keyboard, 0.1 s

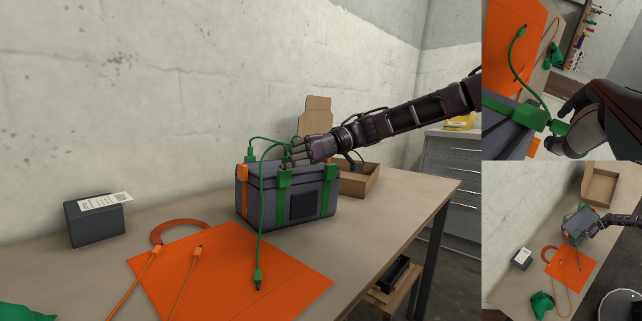R 111 134 549, -81 41 43, -49 -4 -87, 17, tips 13 19 105, 13 60 105, 5 36 62, -9 33 53, -18 33 48. Base. Camera 314, 0 22 97, 100 -1 0

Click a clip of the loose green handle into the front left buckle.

> d1 r5
